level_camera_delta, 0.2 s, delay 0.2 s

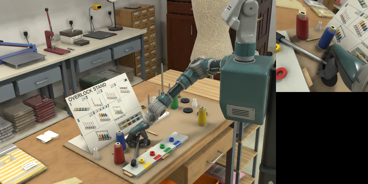R -56 930 1428, -2 96 -28, -100 0 8, 14, tips 17 27 106, 17 68 108, 6 43 74, -10 40 66, -21 39 60. Base. Camera 941, -2 40 92, 100 6 0

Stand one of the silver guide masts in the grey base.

R501501511504500500500t500500500i500500500m500500499r500501500l500500500 B500500500
